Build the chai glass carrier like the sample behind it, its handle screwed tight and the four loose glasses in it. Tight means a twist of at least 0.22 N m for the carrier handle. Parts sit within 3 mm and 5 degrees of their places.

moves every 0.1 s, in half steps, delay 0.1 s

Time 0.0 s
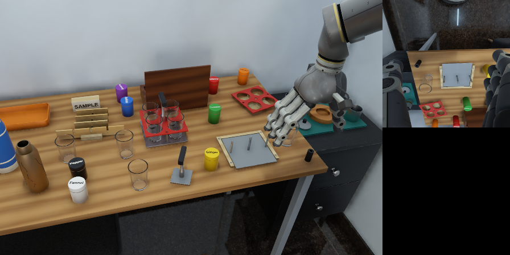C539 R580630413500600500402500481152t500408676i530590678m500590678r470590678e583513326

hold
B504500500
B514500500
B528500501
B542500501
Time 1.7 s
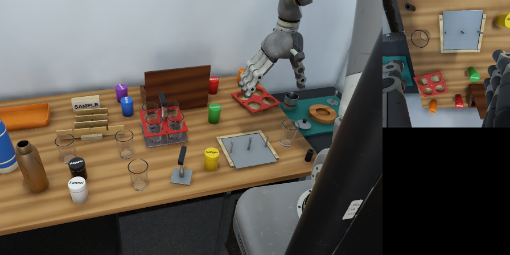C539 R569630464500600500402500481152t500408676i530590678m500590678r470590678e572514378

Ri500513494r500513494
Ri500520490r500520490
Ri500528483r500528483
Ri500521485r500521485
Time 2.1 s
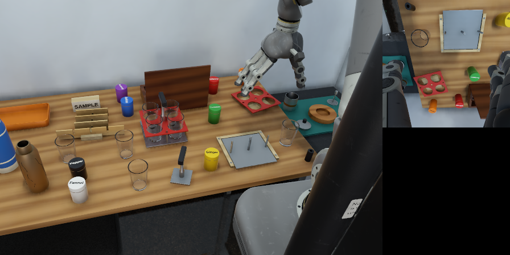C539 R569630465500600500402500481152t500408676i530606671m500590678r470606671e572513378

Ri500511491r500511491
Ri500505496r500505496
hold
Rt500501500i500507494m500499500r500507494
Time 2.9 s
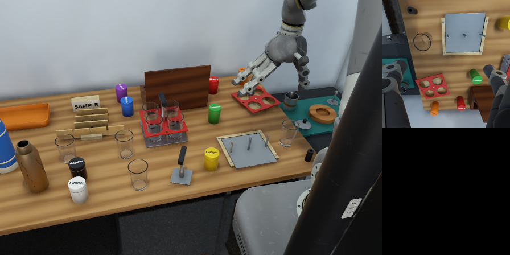C539 R573633462500600500402500482139t500417677i530624657m500580679r470624657e573513377

R573544454500512500500t500507500m500489500
R577552456500514500500t500507500m500488500
R576556458500514500500t500507500m500488500
R576558458500514500500t500507500m500488500
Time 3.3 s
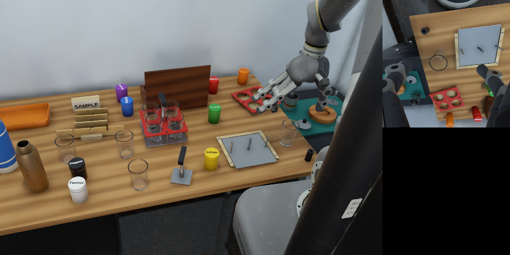C539 R589643452500600500400500491117t500426676i530625657m500566678r470625657e576512375

R569558461500512500500t500508500m500488500
R561560465t500508499m500488500
R544556475502502499500t500509499m500488500
R523548488t500509500m500488500
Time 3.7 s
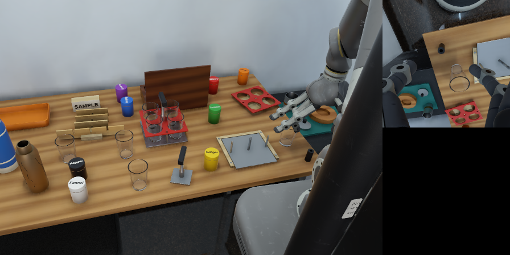C539 R603656444499600500400499498094t500434676i530625657m500552678r470625657e580514380

R508530497t500509500m500488500
R502512499t500510500m500488500
Rt500510500m500488500
Rt500510500m500488500
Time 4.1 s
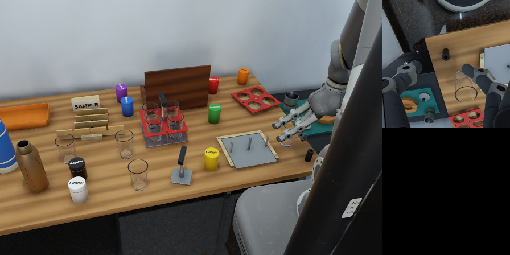C539 R605662443500600501400500498069t500445676i530625657m500537678r470625657e582516385

Rt500512500m500495500
Rt500512500m500495500
Rt500512500
Rt500512500
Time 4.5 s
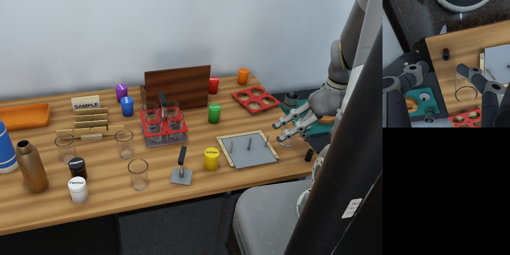C539 R605662443500600501400500498046t500459676i530625657m500528678r470625657e582516384

Rt500512500
Rt500504499i500499500m500493498r500499500
Rt500501500i500500499m500499500r500500499
R498514501t500504499i500500499m500496499r500500499
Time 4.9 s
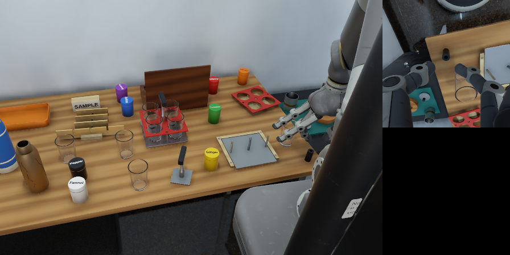C539 R605662443500600501400500498033t500467676i530623658m500524677r470623658e582516384

R498536501t500513497i500496504m500486495r500496504
R500556503t500503500i500501500m500503501r500501500
R500564503t500500501
R500558500i500502498r500502498
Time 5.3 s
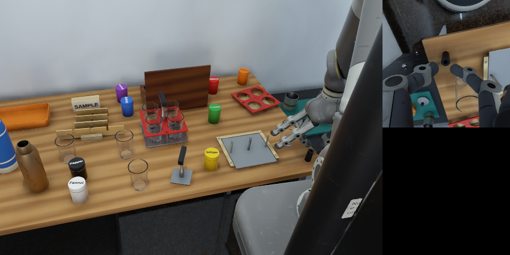C539 R605671443500600500400500498023t500474675i530624658m500520676r470624658e583519391

R499544498500500500500
R499526498
Ri500503497r500503497
R500500500
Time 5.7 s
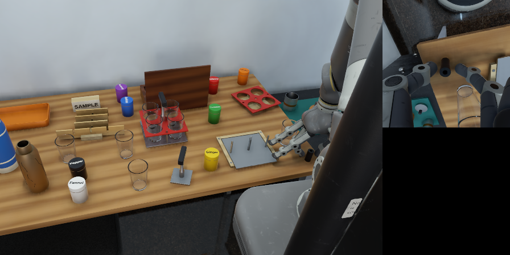C539 R605679443500600500400500499032t500471676i530622660m500527678r470622660e586524399

hold
Rt500501500i500503497m500499500r500503497
Rt500505500m500495500
hold
Rt500505500i500503497m500495500r500503497
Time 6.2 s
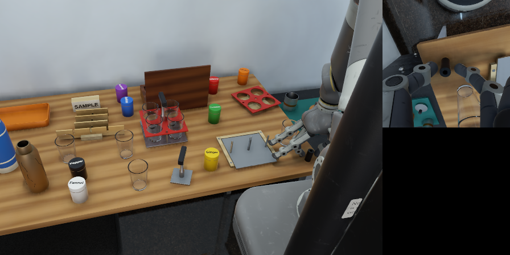C539 R605679443500600500400500498026t500474676i530621660m500523678r470621660e586524399

Rt500505500m500494500
Rt500505500
Rt500504499i500503497m500494498r500503497
Rt500511496i500500499m500482493r500500499
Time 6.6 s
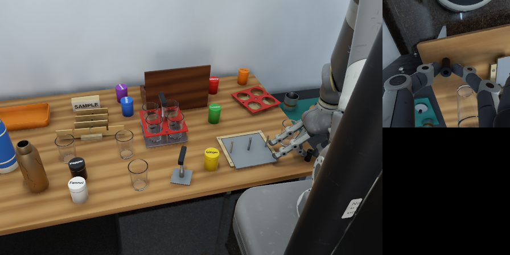C539 R605679443500600500400500498017t500478676i530621661m500519679r470621661e586524399

Rt500517493i500496503m500473487r500496503
R500488500i500494505m500476489r500494505
R498470501i500495504m500477490r500495504
R487448502500510500500t500515494i500496503m500478490r500496503
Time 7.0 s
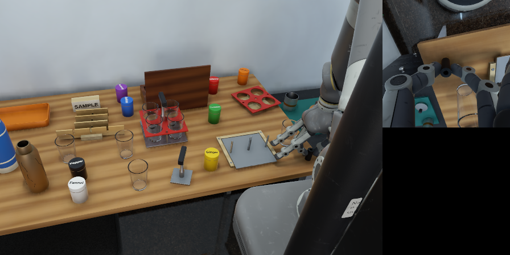C539 R605677444500600500400500498013t500480675i530613667m500516677r470613667e585523398

R466432505500526500500t500514495m500479491
R441426511500542500500i500497502r500497502
R420430517500552500500m500480492
R404444522498556501500t500513495
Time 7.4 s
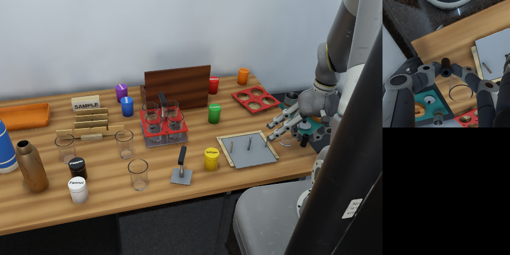C539 R595662445500600501402500522013t500480675i530609670m500517677r470609670e579517387

R395462526498558501500i500499501r500499501
R392478526498558501500t500512495i500498501m500481492r500498501
R393490520498556501500t500511496i500499500m500482493r500499500
R404502512500548500500e455508506
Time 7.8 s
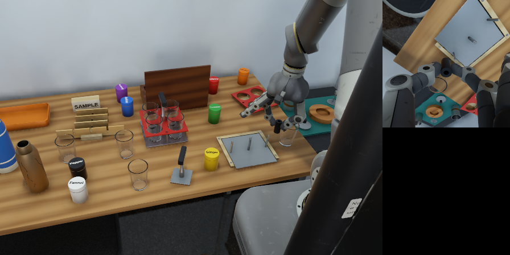C539 R572655450500600501421500561013t500480675i530606672m500517678r470606672e569515381

R422512506500540500500m500483493
R445522503501530502500
R471528501500518503500t500510496
R490522500500508503500m500484493
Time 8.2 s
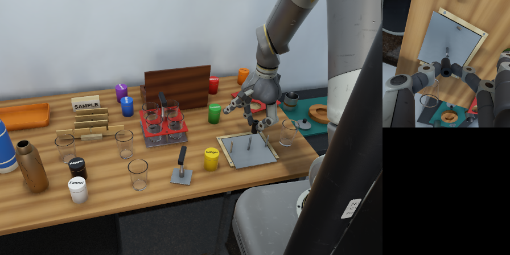C539 R557658452501600500441500580014t500480675i530602674m500517678r470602674e561517383

R497510500
hold
hold
Rt500511496m500482493
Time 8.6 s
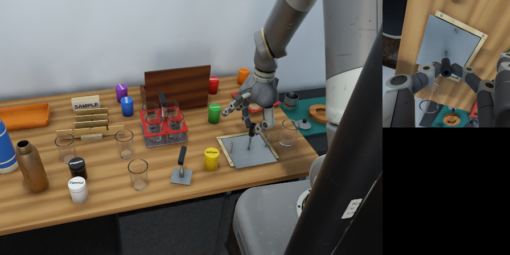C539 R556660452500600500442500582014t500480675i530602674m500517678r470602674e559518386

R502504499504500502500
R502508499507500502500
R502510499506500501500
R500510497
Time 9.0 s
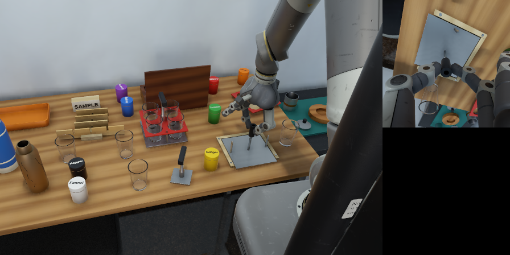C539 R556661452499600503442497582014t500480675i530602674m500517678r470602674e560517385

R500512500
R500516500
R500526500
R500534500
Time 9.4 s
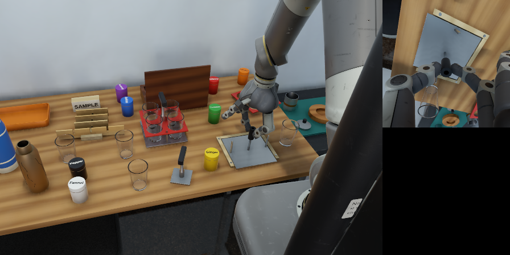C539 R556665452499600504442496582014t500480675i530602674m500517678r470602674e559518387

R500538500
R500538500
R500534500
R500528500
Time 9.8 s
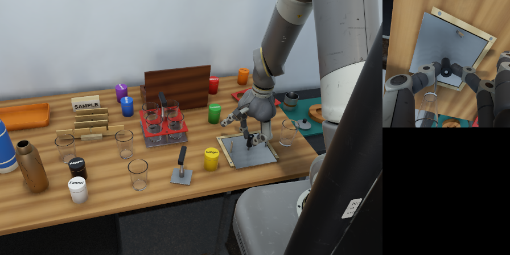C539 R556673452499600503442497582014t500480675i530602674m500517678r470602674e558522393

R502520499
R502512499
R500504500
hold
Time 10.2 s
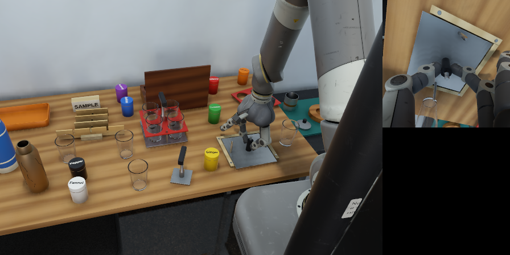C539 R557677451499600504442496582014t500480675i530602674m500517678r470602674e557524397

R500500500
hold
Rt500510497i500507496m500489496r500507496
Rt500499502i500504498m500495500r500504498
Rt500472509i500503498m500519506r500503498
Rt500451508i500495502m500555505r500495502
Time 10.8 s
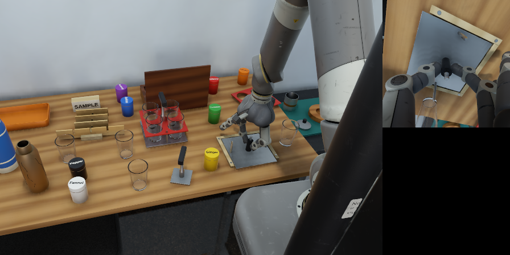C539 R556677452499600504442496582016t500479677i530605672m500518679r470605672e557524397

Rt500440501i500488505m500557503r500488505
Rt500451494i500491504m500549495r500491504
Rt500470492i500492503m500527494r500492503
Rt500483494m500516495
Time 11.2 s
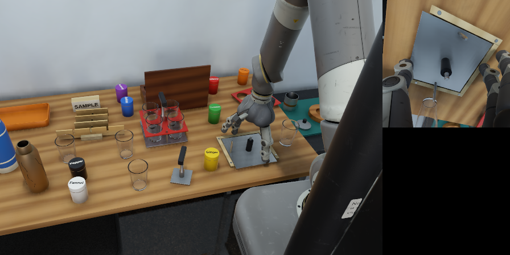C539 R556677452499600504442496582136t500419681i530595677m500579682r470595677e557524397

Rt500490496m500508497
R500496500
R501480504t500498499
R501464514
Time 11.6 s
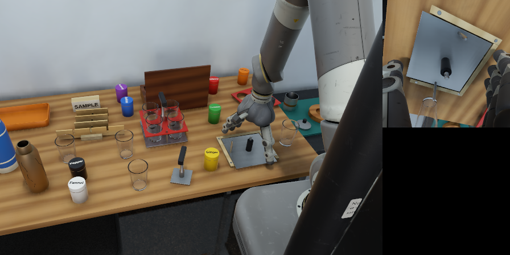C539 R557676452499600504442496582152t500407676i530591678m500590678r470591678e557524397

R501452539
R505450564500502500500
R509452583497504500500
R514458592497504500500
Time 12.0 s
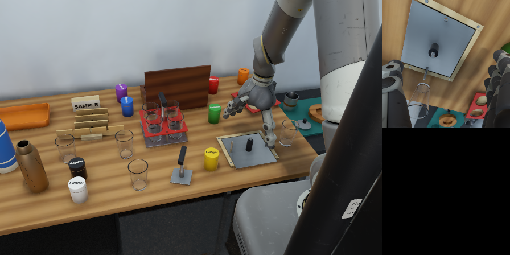C539 R557666462499600504443496582152t500408676i530591678m500591678r470591678e558522394

R518470598e493528545
R525480601500504500500
R531490602500504500500
R535496601500504500500
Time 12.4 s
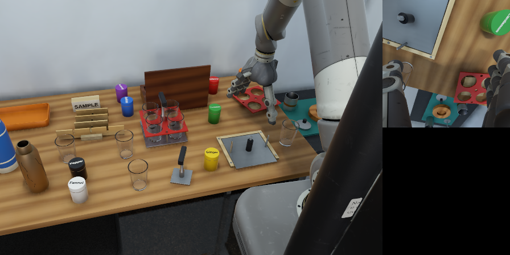C539 R562660484499600502445498584152t500408676i530591678m500591678r470591678e558528403

R534498599500504500500
R531498602500504500500
R528498601
R526500598502504499500
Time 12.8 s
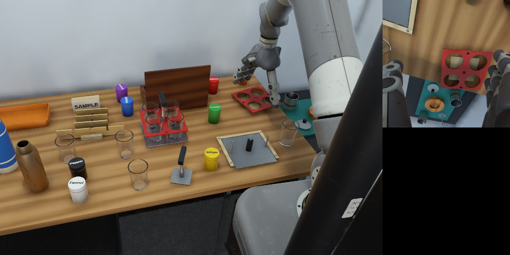C539 R569659506499600500448499585152t500408676i530591678m500591678r470591678e560540418

R523506585502504499500
R519512568
R511522544
R503528520
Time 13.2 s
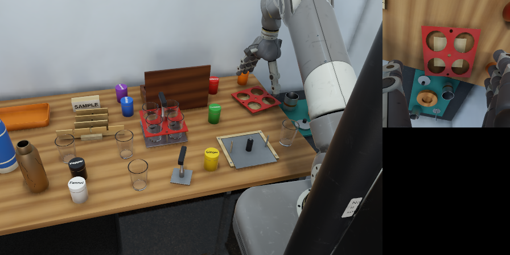C539 R574661523500600500449500586152t500408676i530591678m500591678r470591678e564556430

R501520504500502500500
hold
hold
hold
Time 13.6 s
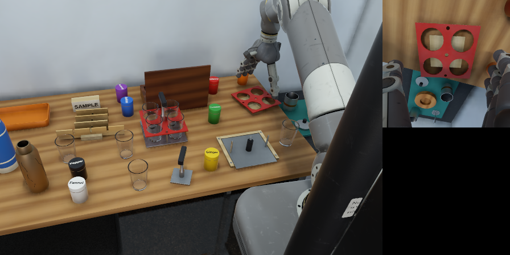C539 R574665524500600500450500587152t500408676i530591678m500591678r470591678e565561433

R498522501
R498546501
R500564500
R500564500
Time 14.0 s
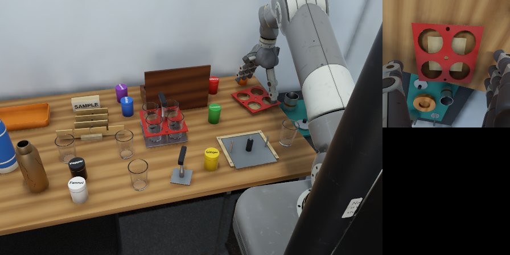C539 R574671525500600500450500587152t500408676i530591678m500591678r470591678e565563434

R500552500
R500538500
R499518498
R499506498
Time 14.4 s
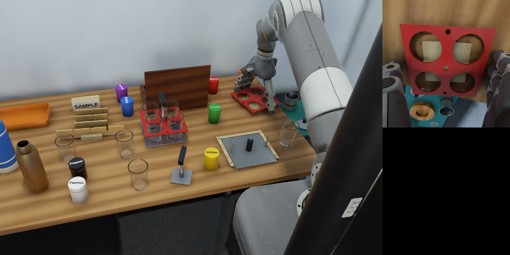C539 R574682524500600500450500587152t500408676i530591678m500591678r470591678e565569436

hold
hold
Rt500508500i500491500m500492500r500491500
Rt500507502i500498501m500498501r500498501
Rt500511504i500494502m500495502r500495502
